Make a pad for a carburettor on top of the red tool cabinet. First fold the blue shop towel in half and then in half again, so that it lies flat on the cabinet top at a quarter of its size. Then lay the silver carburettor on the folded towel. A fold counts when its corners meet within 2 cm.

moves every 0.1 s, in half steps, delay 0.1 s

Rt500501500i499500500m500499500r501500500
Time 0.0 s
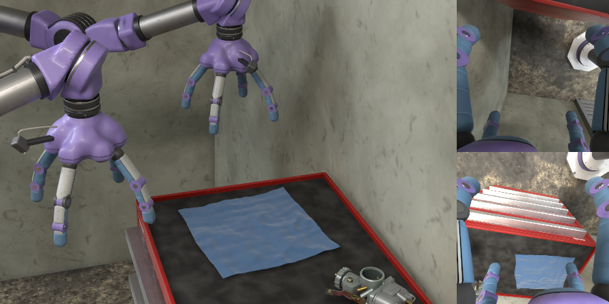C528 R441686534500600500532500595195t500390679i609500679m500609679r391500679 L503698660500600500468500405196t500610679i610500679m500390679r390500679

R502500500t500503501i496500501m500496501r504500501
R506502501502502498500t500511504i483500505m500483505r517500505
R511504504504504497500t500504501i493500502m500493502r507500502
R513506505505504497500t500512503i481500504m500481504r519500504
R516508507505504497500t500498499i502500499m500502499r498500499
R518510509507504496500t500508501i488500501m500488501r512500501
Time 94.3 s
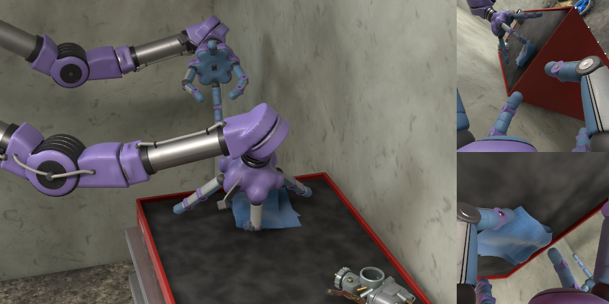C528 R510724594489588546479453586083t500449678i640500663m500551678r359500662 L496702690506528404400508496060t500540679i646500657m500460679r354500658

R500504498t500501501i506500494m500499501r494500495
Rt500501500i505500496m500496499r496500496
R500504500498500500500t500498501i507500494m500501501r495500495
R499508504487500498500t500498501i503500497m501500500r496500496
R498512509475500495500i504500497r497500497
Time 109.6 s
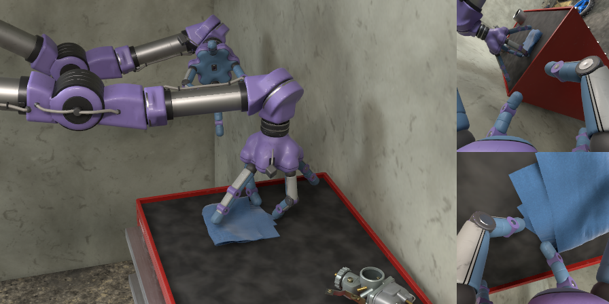C528 R524729602494600499436497577043t500469678i645500658m500532679r354500658 L495702690506528404400508496060t500540679i646500657m500460679r354500658

R498506500500502500500t500494501m499504500
R498506498500506500500t500493501m499505500
R499506494500510500500t500491501m499507501
R498506492500512502500m500507501
R498506492500512502500t500490502m500508501
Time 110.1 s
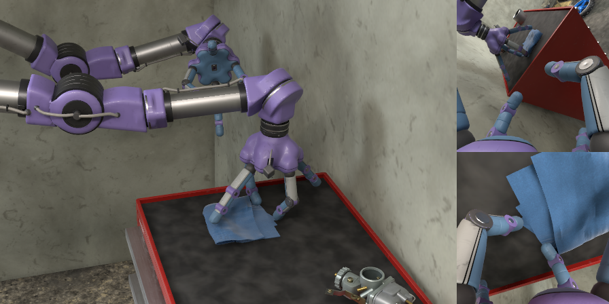C528 R524730601495600499440498580050t500465678i645500658m499535678r354500658 L496702690506528404400508496060t500540679i646500657m500460679r354500658

R499504494500510500500t500491502m500508501
R498506492500510500500t500490502m500508501
R498506492502510500500t500492502
R497506495500508502500t500496501m501503500
R497506496500504502500t500504499i497500503m501494498r503500503
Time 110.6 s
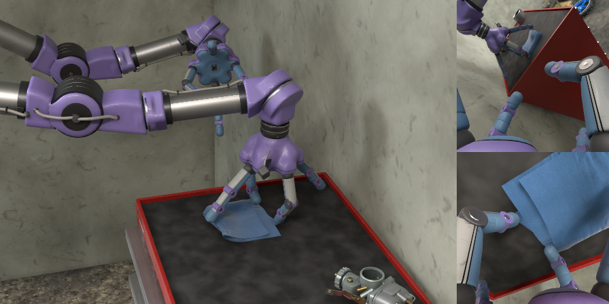C528 R524729600495600499447498585067t500457679i645500658m499544679r354500658 L496702690506528404400508496060t500540679i646500657m500460679r354500658

Rt500505499i494500505m500492498r507500506
Rt500505499i492500506r507500506
Ri492500506r507500505
Rt500501500i492500506m500498500r506500505
R500502498t500501500r506500505
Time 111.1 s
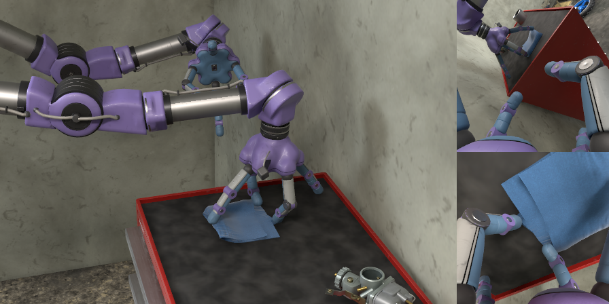C528 R524730599495600499448498586054t500463677i637500664m500536677r363500665 L496702690506528404400507496060t500540679i646500657m500460679r354500658

R502490498506504499500i494500504r506500504
R503476495512508498500t500500501i497500502m500501501r499500499
R506476489514516499500t500499501i501500500r495500496
R509482484513522502500t500496501i515500489m500505501r488500490
R510490480511528502500i514500490m500504501r489500491
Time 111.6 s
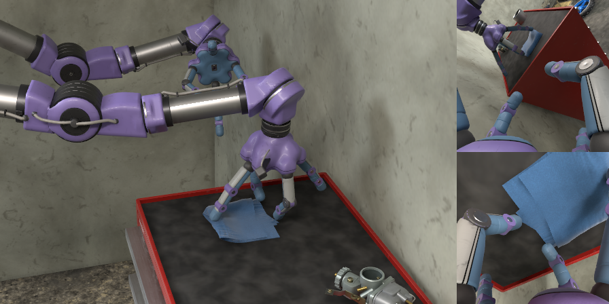C528 R525726598496600508457491590056t500462678i636500666m500537678r362500664 L496702690506528404400507496060t500540679i646500657m500460679r354500658

R511492475510532500500
R511498473510532500500
R511500473511530502500i502500498
R507500476511530504500i501500499
R507500476511528502500
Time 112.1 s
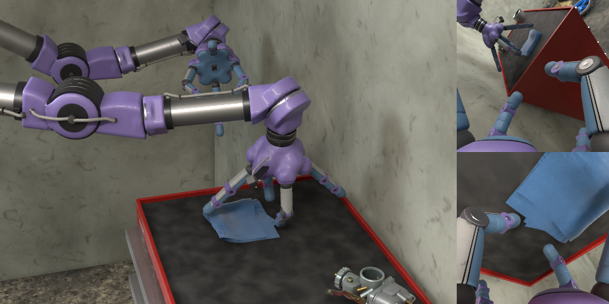C528 R527725592498599517481483597061t500459679i646500658m500540679r354500657 L496702690506528404400507496060t500540679i646500657m500460679r354500658

R507504474513528502500
R505506476513526502500
R505502485508516500500
R501502496
hold
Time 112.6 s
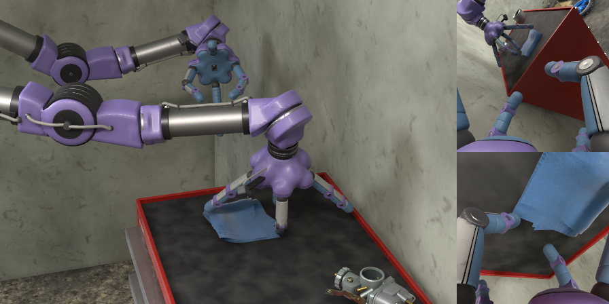C528 R529725587501597526501474597061t500459679i646500658m500540679r354500657 L496702690506528404400507496060t500540679i646500657m500460679r354500658

hold
hold
R500506498
R499512496
R499514496500502498500
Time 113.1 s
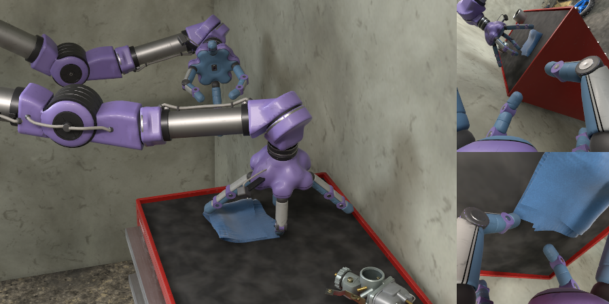C528 R529726587501597526501474597061t500459679i646500658m500540679r354500657 L496702690506528404400507496060t500540679i646500657m500460679r354500658

R500510500
R503506505502504498500
R504504509504506499500t500499501
R505504513504510499500
R505502515506514501500t500498501
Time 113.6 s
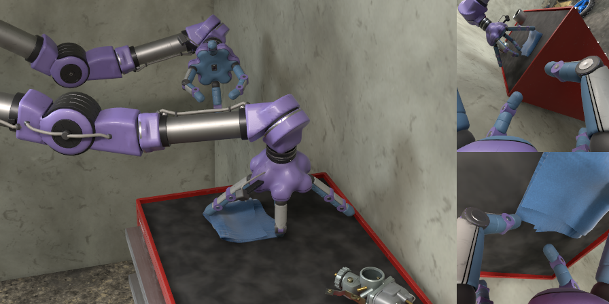C528 R529727588503596526505474596059t500461678i646500658m500540679r354500657 L496702690506528404400508496060t500540679i646500657m500460679r354500658

R506502519506514501500
R508504519506514499500t500497501
R508504519506516499500t500497502
R508504519506516499500
R506504519506514499500t500497502
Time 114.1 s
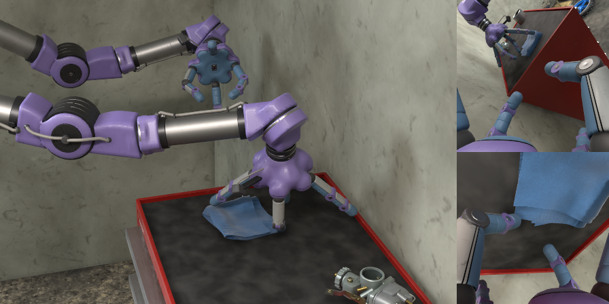C528 R532727592508595529517470594060t500461679i646500658m500540679r354500657 L495702690506528404400508496060t500540679i646500657m500460679r354500658

R506504519506514499500
R505506515506512501500t500497501
R505506513506510501500t500496501
hold
hold
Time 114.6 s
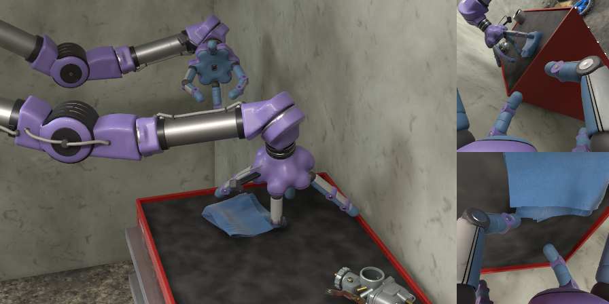C528 R533726595511594532527467590060t500460679i646500658m500540679r354500657 L496702690506528404400508496060t500540679i646500657m500460679r354500658

R499506504502500500500
hold
hold
hold
R499494504496488501500t500501499i499500501m500497499r501500501
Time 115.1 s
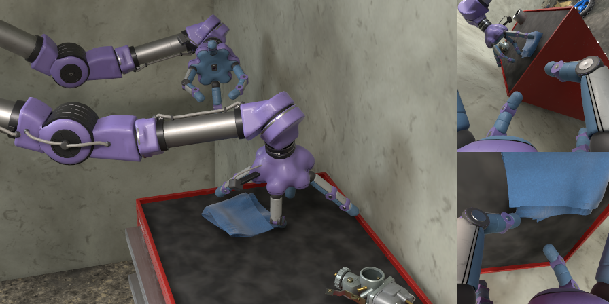C528 R533726595512594532527466590061t500460679i646500658m500540679r354500657 L496702690506528404400508496060t500540679i646500657m500460679r354500658

R498482509490474502500t500504499i494500505m500495499r504500503
R496480511486468503500t500502500i499500500m500498500r501500500
R492488510486466501500t500503499i496500503m500497499r502500502
R490494512488466500500t500499500i503500497m501500500r497500498
R491496514489466498500t500502499i498500502m500496499r503500503
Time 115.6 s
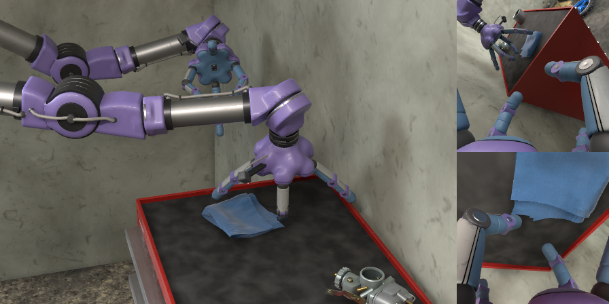C528 R532724597504597524505475597054t500463678i642500660m500537678r355500659 L496702690506528404400507496060t500540679i646500657m500460679r354500658

R488496513489468498500t500499500i503500498m500500501r499500499
R488500511489468498500t500502500i498500502m500497500r501500501
R488500513491466498500t500499501i503500498m500501501r496500496
R488500513491466498500t500502500i498500502m500497499r499500499
R487502509491466498500t500499500i503500498m500501500r497500497
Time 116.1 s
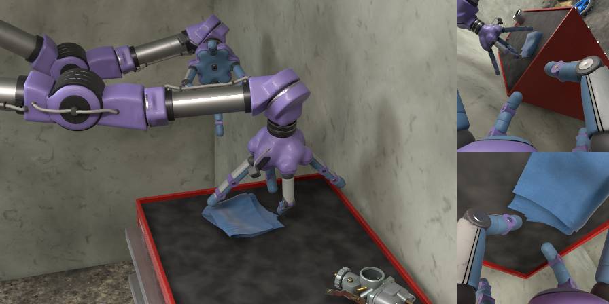C528 R528723600499599516475484595052t500463678i644500659m500535678r357500660 L496702690506528404400507496060t500540679i646500657m500460679r354500658

R487502509491466498500t500502499i499500501m500496499r499500499
R485504509492466500500t500503501i502500498m500499501r496500496
R487504509492466500500t500501500i501500499m500498500r497500497
R487504507492466500500t500502501i502500498m500500501r495500496
R487506505492468500500t500501499i501500499m500497499r496500496
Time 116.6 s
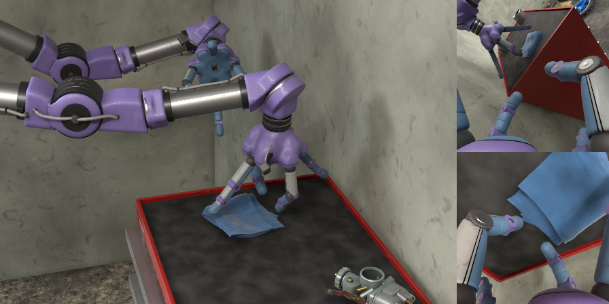C528 R525724602497600508446492584048t500465678i644500660m500533678r359500662 L496702690506528404400507496060t500540679i646500657m500460679r354500658

R491504504496480501500t500503499i498500501m500495498r500500499
R496502503498492500500t500501500i502500498m500499500r498500498
Rt500503499i501500499m500497499r503500502
Ri500500499r506500505
Rt500499501i505500495m500501501r498500499
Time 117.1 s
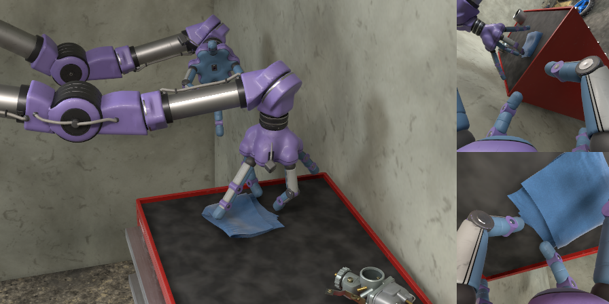C528 R524724603496600505436494577042t500468678i640500663m500529677r357500660 L496702690506528404400507496060t500540679i646500657m500460679r354500658

R501500494500508500500t500501500i504500497m500498499r501500501
R502500487498520498500i502500498r506500504
R504502481498530498500t500500501i508500493m500503502r498500498
R504502479498534498500i505500495m500504502r496500497
R504502479498534498500t500498501m500505502r492500493
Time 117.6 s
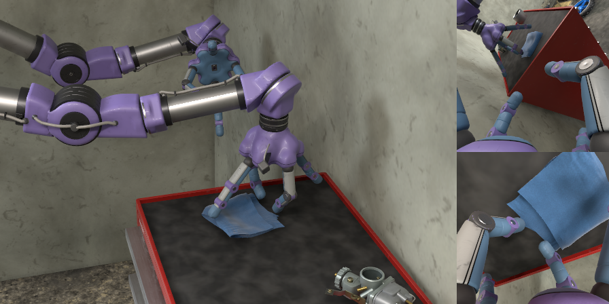C528 R525725599498600504451496587043t500468679i644500659m500531678r361500664 L496702690506528404400507496060t500540679i646500657m500460679r354500658

R502502481498534498500r495500496
R502504481498534500500t500498500m500502500r495500496
R502506481498534500500t500499500
R500508482496532501500t500498500m500502500r495500496
R500510482496532503500
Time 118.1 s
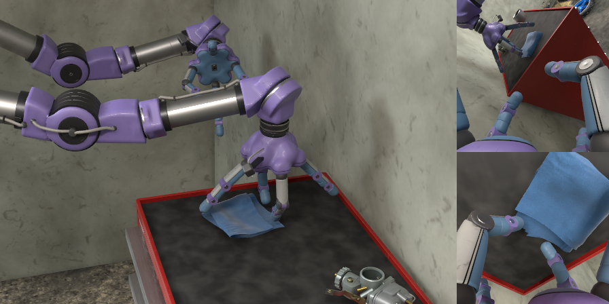C528 R525726595499600502478498597047t500466679i646500657m500533679r356500659 L496702690506528404400507496060t500540679i646500657m500460679r354500658

R499508484498526502500
hold
Rr498500498
R500500502500500500500
hold
hold
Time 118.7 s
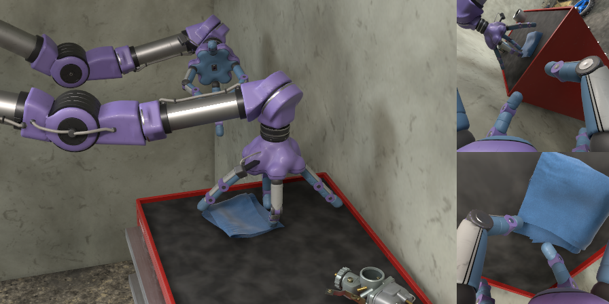C528 R525727592498600501492499600050t500465679i646500657m500535679r356500659 L496702690506528404400507496060t500540679i646500657m500460679r354500658

R502508500502496500500
R502516500504496497500
R502518498
R500514500502498498500
R502508500500492498500
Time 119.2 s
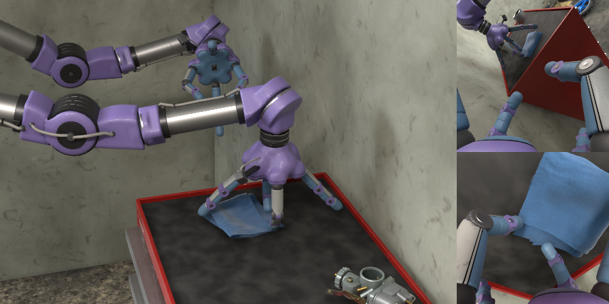C528 R525729592500600503490497599050t500465679i646500657m500535679r356500659 L496702690506528404400508496060t500540679i646500657m500460679r354500658

R504506499500484500500
R506506501500478500500
R506506501500474498500
R507506503500472498500t500499501
R507506503502474498500t500498501
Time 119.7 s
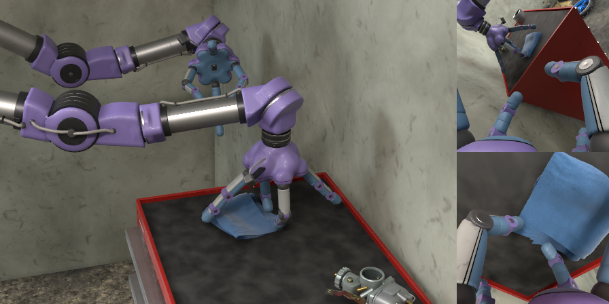C528 R527729592500600503471497596049t500466678i646500657m500535678r356500659 L495702690506528404400508496060t500540679i646500657m500460679r354500658

R507506503502476500500m499501501
R504506501500480500500
hold
R500506502500496500500t500498501
R500506500
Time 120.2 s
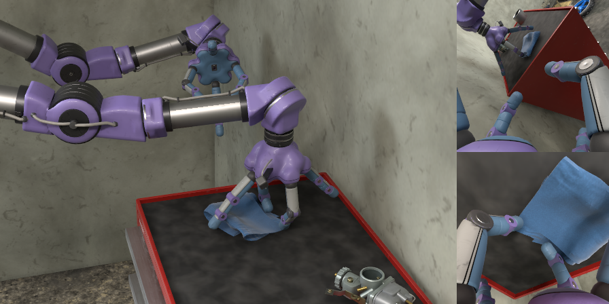C528 R528729593500600504458497591050t500465679i646500657m500535679r356500659 L495702690506528404400508496060t500540679i646500657m500460679r354500658

Rt500498501
Rm500502501
R500506500506502499500
R500502498516506501500
R500500498525508501500
R500498502531508502500m499500500
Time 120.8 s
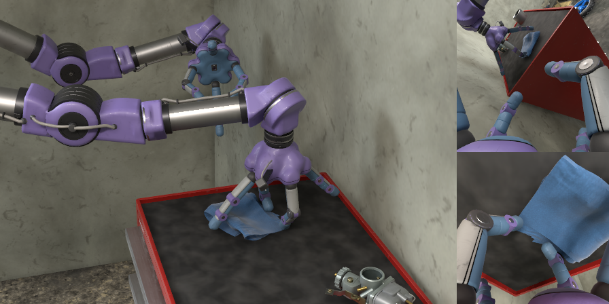C528 R528729593501599511460491591051t500465679i646500657m500536680r356500659 L496702690506528404400508496060t500540679i646500657m500460679r354500658

R498500509525504503500m500499499
R496504511515502503500
R495506517
R496506519
R496506519t500498501
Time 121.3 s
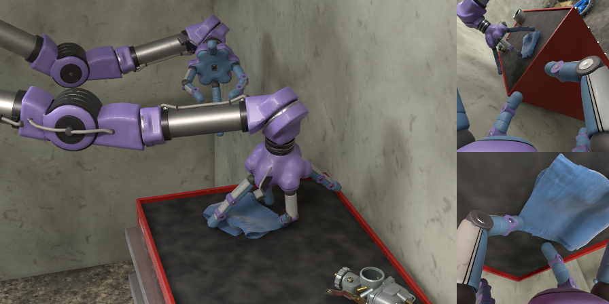C528 R528728595501597524463478590050t500465679i646500657m500535679r356500659 L495702690506528404400508496060t500540679i646500657m500460679r354500658

R495506517
R495506513
R496506511
hold
hold
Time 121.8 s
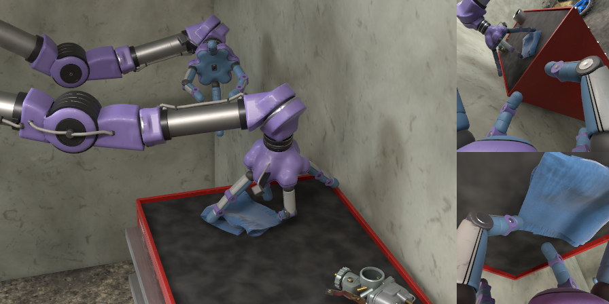C528 R527728599501597524463478590050t500465679i646500657m500535679r356500659 L496702690506528404400507496060t500540679i646500657m500460679r354500658

hold
R495490503498494500500t500495501m500503500
R492476502498488498500t500491501m500505500
R492474502496486499500t500494500
R493484497496488499500t500496499m500506500
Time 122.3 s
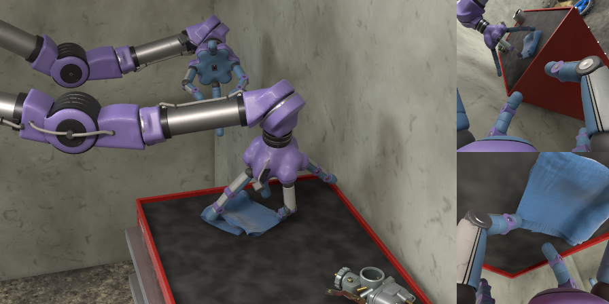C528 R527726600500597523459479589057t500460680i646500657m500537679r356500659 L496702690506528404400507496060t500540679i646500657m500460679r354500658

R491490498496488499500t500499499
R489492496494488499500t500497499m500506500
R489494496494488499500t500498500m500504500
R487496495494488499500t500496500m500505500
R486496493494488499500
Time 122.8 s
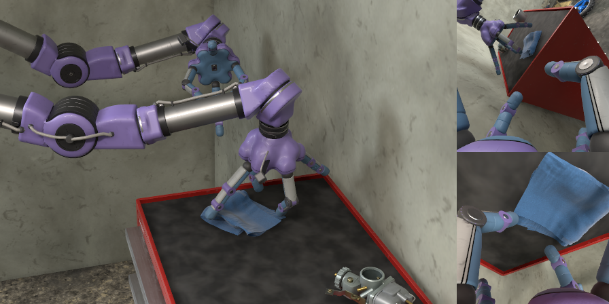C528 R524722599499598518449485584071t500455679i646500657m500545679r356500659 L496702690506528404400507496060t500540679i646500657m500460679r354500658

R486494493494490499500t500495500m500505500
R487496495494490499500
R484498493494490499500t500495500m500505500
R484500493494490499500
R484498493494492499500t500495500m500505500
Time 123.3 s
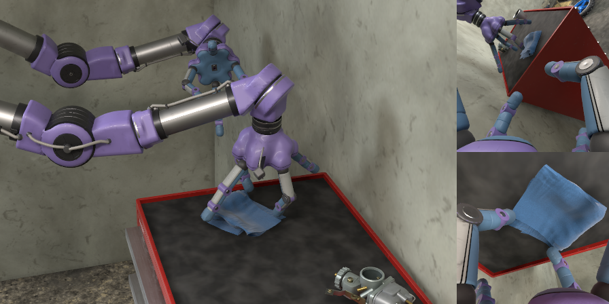C528 R521721597499599512441490580082t500449679i646500657m500551679r356500659 L496702690506528404400507496060t500540679i646500657m500460679r354500658

R482500493496492499500
R482500493496492499500t500495500m500505500
R482500493498492498500
R483500495499492496500t500495500m500505500
R480502494501492496500m500504500
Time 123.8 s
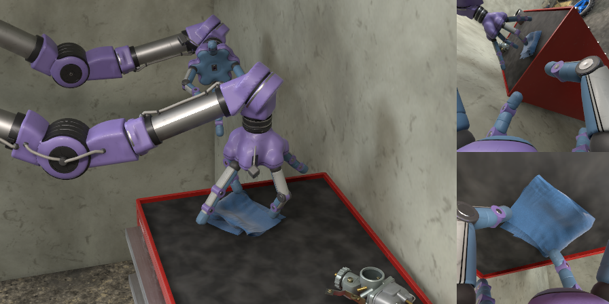C528 R516721595501600508435494576095t500442679i646500657m500557679r356500659 L496702690506528404400507496060t500540679i646500657m500460679r354500658

R478500492501494496500t500495500m500506500
R478500492501494496500m500504500
R478500492501494496500t500495500m500505500
R480500494501494496500
R481500496501494496500t500495500m500505500
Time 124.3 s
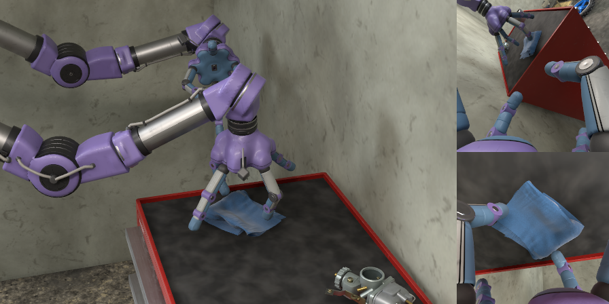C528 R511721593505599509430497572107t500436679i646500657m500563679r356500659 L496702690506528404400507496060t500540679i646500657m500460679r354500658

R481502496m500504500
R483502495500498498500t500495500m500506500
R485504497497498495500
R485506497495500493500t500495500m500506500
R485508499493500493500m500504500
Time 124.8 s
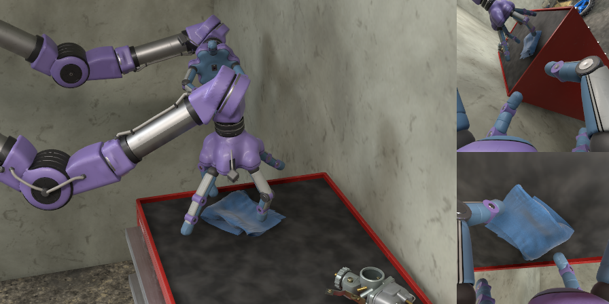C528 R506722592510599508428501569122t500429679i646500657m500571679r356500659 L496702690506528404400507496060t500540679i646500657m500460679r354500658

R487508498491500494500
R492506500
R498504500498500498500
R502500500
hold
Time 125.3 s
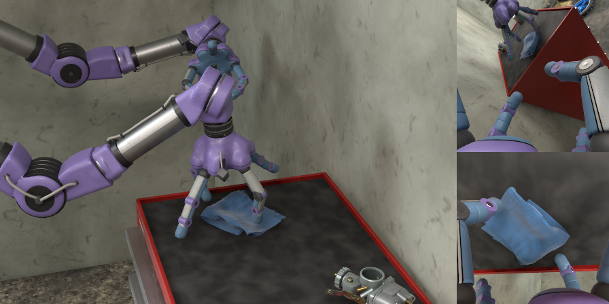C528 R504723592514599504428508569127t500427679i646500657m500574679r356500659 L496702690506528404400507496060t500540679i646500657m500460679r354500658

hold
R496506499498508500500
R491512496494514499500
R491516496494516501500
R495518497497510505500
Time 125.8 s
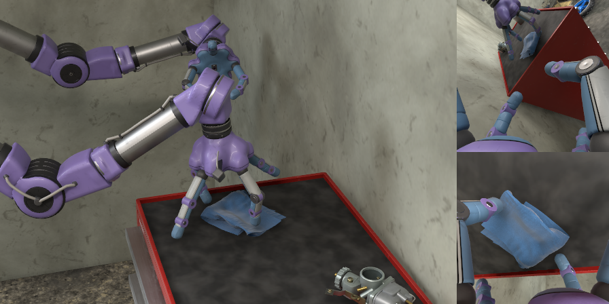C528 R503724591514599500433510573127t500427679i646500657m500574679r356500659 L496702690506528404400507496060t500540679i646500657m500460679r354500658

R500518500502502508500
R505516503502494510500
R507512505502488508500
R509510506502484508500
R509506506503484505500
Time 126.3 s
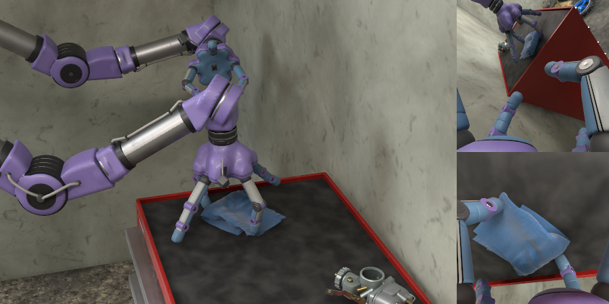C528 R503729591507600501430504572127t500427679i646500657m500574679r356500659 L496702690506528404400507496060t500540679i646500657m500460679r354500658

R509506506505486505500
R507504505505488505500
R504504501505492505500
hold
hold
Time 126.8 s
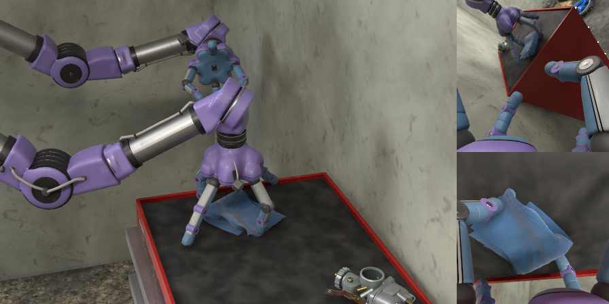C528 R505729592502600505423498564127t500427679i646500657m500574679r356500659 L496702690506528404400508496060t500540679i646500657m500460679r354500658

hold
R498504502500500502500t500502500i500500501m500497500r498500498
Rt500505500i496500504m500494500r501500501
R496504503t500501500i500500501m500498500r498500498
R495504503502500502500t500505500i497500503m500494500r500500499
R495504505t500506500i495500504m500494500r503500502
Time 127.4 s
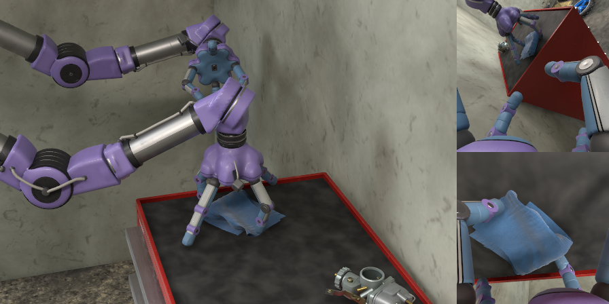C528 R505729593502600505423499564121t500429679i644500659m500570679r357500660 L496702690506528404400507496060t500540679i646500657m500460679r354500658

R497504505i493500506r504500504
R495504505t500506500i494500505m500494500r503500502
R495504503t500506500i494500504m500494499r501500501
R495504503t500506500i497500502m500494499r503500502
R495504503t500506500i498500501m500495500r505500503
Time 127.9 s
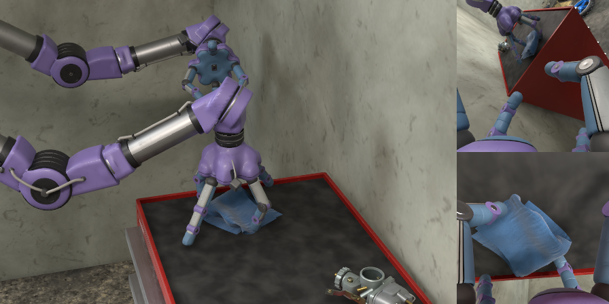C528 R504729594502600505423498564105t500437678i635500666m500561678r363500665 L496702690506528404400507496060t500540679i646500657m500460679r354500658

R495506505t500505500i495500503m500495500r503500502
R495506505t500505500m500495500r503500502
Rt500505500i494500504m500495500r504500503
Rm500497500r503500501
Ri501500500r500500499
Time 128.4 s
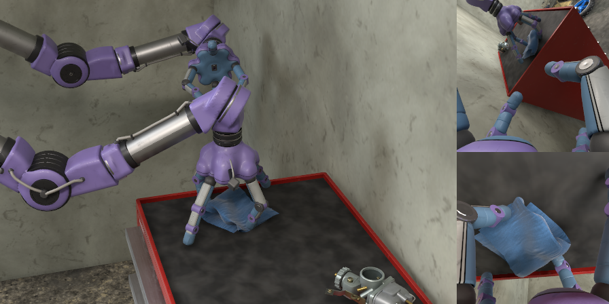C528 R503729595502600505423498564093t500443678i630500669m500555678r369500669 L496702690506528404400507496060t500540679i646500657m500460679r354500658

Rt500502500i504500497r496500497
Ri506500495r493500496
Ri506500495r493500496
R496504503t500500501i507500495m500501500r495500496
R495506505t500499500i508500494m500502500r494500495
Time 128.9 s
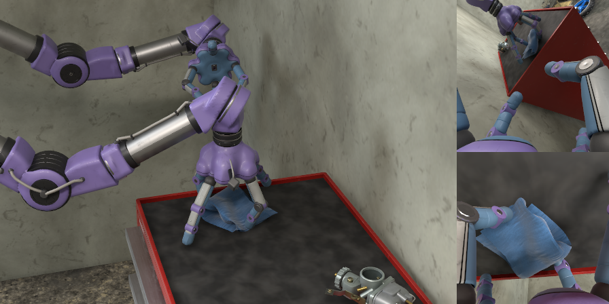C528 R503729595502600505423498564090t500445678i634500667m500554678r364500666 L496702690506528404400508496060t500540679i646500657m500460679r354500658

R493506505t500493500i509500494m500508500r492500493
R493506505500500502500t500498500i508500494m500504500r492500493
R495506505t500491501m500509501r495500496
R496504503t500491501
R496504503t500491500
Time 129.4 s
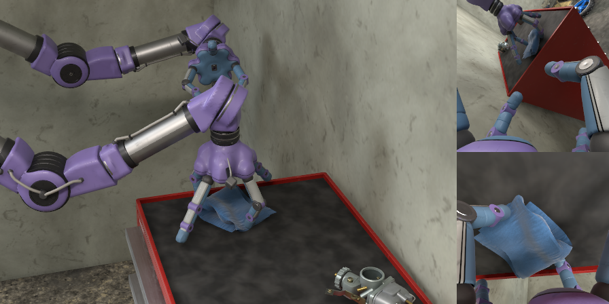C528 R501730596502600505423499564100t500440679i646500658m500560678r354500658 L496702690506528404400507496060t500540679i646500657m500460679r354500658

Rm500502500
Rt500496500
hold
Rt500499500m500497499
Rt500504500i497500503m500493499r503500503
R501504496i493500506r506500505
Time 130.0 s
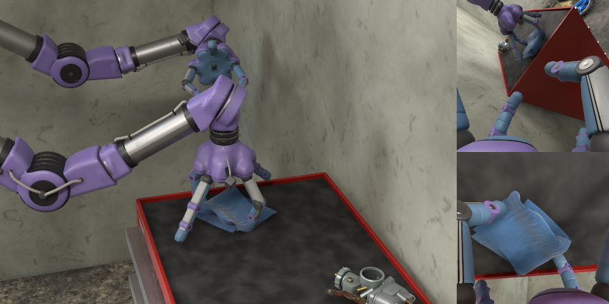C528 R501729596502600505423498564112t500433678i646500657m500565679r354500658 L496702690506528404400508496060t500540679i646500657m500460679r354500658

R507504486t500505500i492500507m500495499r508500507
R514504477t500504500m500497500
R518504470r504500503
R518504468502500502500i499500500r501500500
R516504468t500500501i502500498r498500498
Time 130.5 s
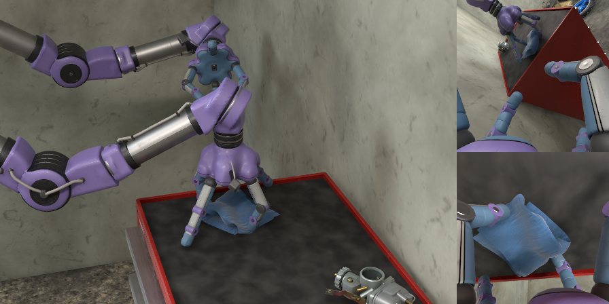C528 R504730592502600505423498563099t500440678i639500664m500558678r362500665 L496702690506528404400508496060t500540679i646500657m500460679r354500658

R512502477500500500500i503500497r499500499
R506498489495500495500i506500495r499500499
R501496496495502493500i507500494r499500499
R502496498t500497500i507500494m500503500r497500497
R505498495500500502500t500493500i508500493m500509501r494500495
